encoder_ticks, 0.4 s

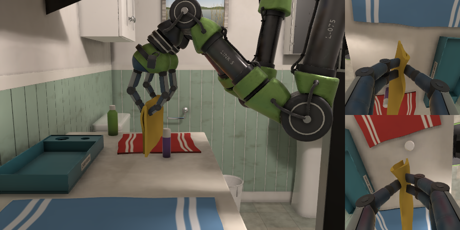R joints -30 4 131 -26 -94 -155, 463 -62 199, 11 -1 -99, -99 11 -11, 2, tips 0 -9 145, 12 10 145, -12 10 146. L joints -17 2 133 -11 -90 -169, 483 126 200, 11 -1 -99, 99 -2 11, 2, tips 0 8 144, 12 -11 146, -12 -11 146. Torso joints 698. Base. Camera 416 910 318, 1 -99 -17, -100 -1 0
1703,2094,3537,1756,973,287,2,0,-9,145,12,10,145,-12,10,146,1856,2075,3561,1920,1024,129,2,0,8,144,12,-11,146,-12,-11,146,698,0,0,2048

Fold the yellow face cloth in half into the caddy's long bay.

1790,2226,3387,1815,1072,220,0,0,0,141,12,6,143,-12,3,143,1885,2215,3404,1914,1098,127,0,0,-2,139,12,-2,143,-12,-4,143,698,0,0,2048
